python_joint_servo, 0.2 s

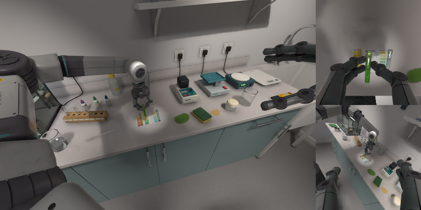R joints 72 41 -28 125 107 -74 61, 474 -33 1296, 8 89 -45, 93 10 36, 126, tips 0 -75 146, 12 74 147, -12 74 147. L joints -41 115 36 95 -79 72 -25, 532 413 981, 7 5 -100, 69 -72 2, 8, tips 0 13 144, 12 -13 145, -12 -13 145. Torso joints 257. Camera 135 46 1442, 63 43 -65, 52 -85 -6
right.servo_j([1.251, 0.722, -0.496, 2.181, 1.861, -1.287, 1.065])
right.gripper.move(0.126)
right.move_thumb(0.000, -0.075, 0.146)
right.move_index(0.012, 0.074, 0.147)
right.move_middle(-0.012, 0.074, 0.147)
left.servo_j([-0.710, 2.009, 0.622, 1.667, -1.371, 1.249, -0.432])
left.gripper.move(0.008)
left.move_thumb(0.000, 0.013, 0.144)
left.move_index(0.012, -0.013, 0.145)
left.move_middle(-0.012, -0.013, 0.145)
torso.move(0.257)

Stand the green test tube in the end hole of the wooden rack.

right.servo_j([1.250, 0.722, -0.497, 2.180, 1.860, -1.286, 1.063])
left.servo_j([-0.544, 1.858, 0.571, 1.798, -1.585, 1.299, -0.410])
left.gripper.move(0.000)
left.move_thumb(0.000, 0.005, 0.141)
left.move_index(0.012, -0.006, 0.143)
left.move_middle(-0.012, -0.006, 0.143)
